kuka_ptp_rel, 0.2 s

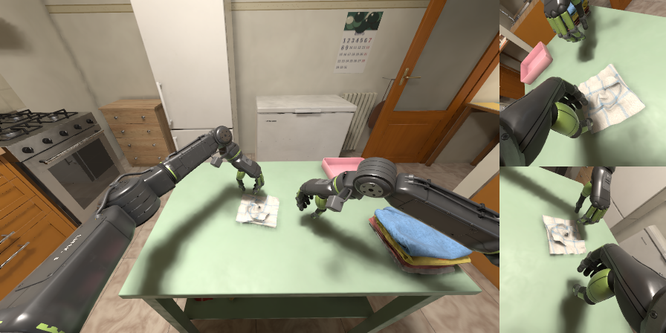R joints 69 58 -62 121 71 -69 22, 453 -180 897, 1 0 -100, 78 62 1, 24, tips 15 27 124, 21 66 125, 4 66 125, -13 67 122, -28 69 109. L joints 80 12 -68 51 101 -82 -61, 572 6 872, 0 4 -100, 13 99 4, 26, tips 15 -26 124, 21 -67 125, 4 -67 125, -13 -68 121, -28 -69 109. Torso joints 324. Base. Camera 111 -13 1309, 81 3 -58, 2 -100 -1

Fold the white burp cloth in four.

R: PTP_REL {A1 -0.26, A2 0.55, A3 0.12, A4 -0.07, A5 0.34, A6 0.50, A7 -0.50}
L: PTP_REL {A1 0.14, A2 -0.45, A3 -0.14, A4 -0.35, A5 -0.14, A6 0.02, A7 0.14}
L: GRIP(26.4)
SET_base({forward 0.0, left 2.1, turn_left 0.14})
